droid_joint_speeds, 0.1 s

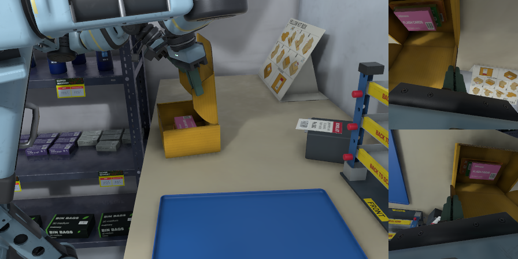R joints 114 19 -101 104 76 -80 85, 480 -35 190, 27 -1 -96, -4 100 -2, 2. L joints 61 49 -44 116 50 -67 19, 548 202 191, 59 -35 -73, 54 84 3, 2. Torso joints 460. Base. Camera 106 -812 454, 39 83 -40, 90 -44 -5

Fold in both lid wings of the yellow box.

[-0.04, -0.19, 0.02, -0.04, -0.12, -0.20, 0.85, 1.00, -0.19, -0.19, -0.01, 0.33, -0.89, -0.38, 0.96, 1.00, 0.000, 0.000, 0.000, 0.00]
